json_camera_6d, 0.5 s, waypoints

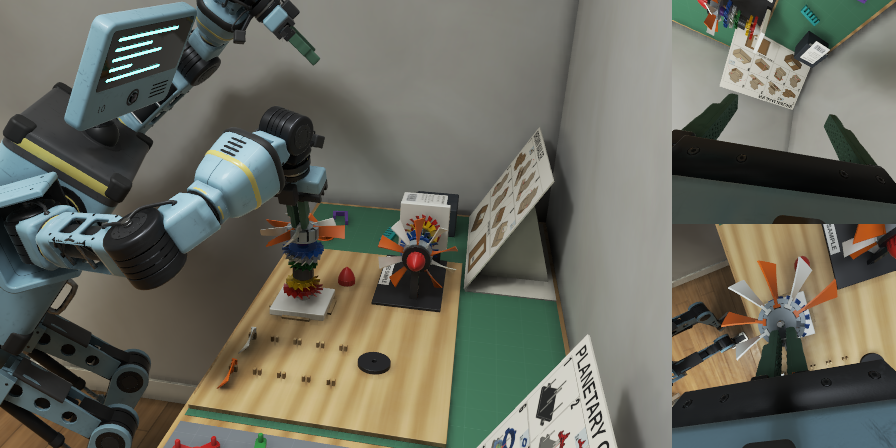R -69 -6 1287, 8 73 68, 96 14 -26, 8. L -54 -367 1456, 69 63 35, -11 -39 91, 110. Base. Camera 1503, 2 -92 -39
{"right": {"position": [-0.069, -0.006, 1.287], "rotation": [0.285, -0.667, 0.688, 0.955, 0.141, -0.259], "gripper": 0.008}, "left": {"position": [-0.054, -0.367, 1.456], "rotation": [-0.714, 0.670, 0.202, -0.110, -0.392, 0.913], "gripper": 0.110}, "base": [0.000, 0.000, 0.000]}

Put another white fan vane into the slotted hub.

{"right": {"position": [-0.075, -0.004, 1.291], "rotation": [0.568, -0.606, 0.556, 0.802, 0.257, -0.539], "gripper": 0.000}, "left": {"position": [-0.054, -0.367, 1.456], "rotation": [-0.714, 0.670, 0.202, -0.110, -0.392, 0.913], "gripper": 0.110}, "base": [0.000, 0.000, 0.000]}
